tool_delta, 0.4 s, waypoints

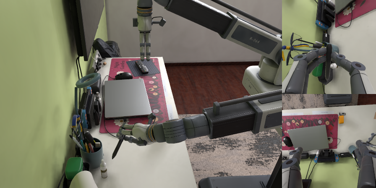R 15 428 968, 0 100 0, 4 0 -100, 126, tips 0 -75 146, 12 74 147, -12 74 147. L -60 651 681, -67 56 49, 66 75 2, 10, tips 0 13 144, 12 -13 146, -12 -14 146. Camera 820, 0 56 83, 100 0 0

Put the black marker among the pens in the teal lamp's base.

R500500500500500500500 L515466507529491458490t500493497i500506498m500506498
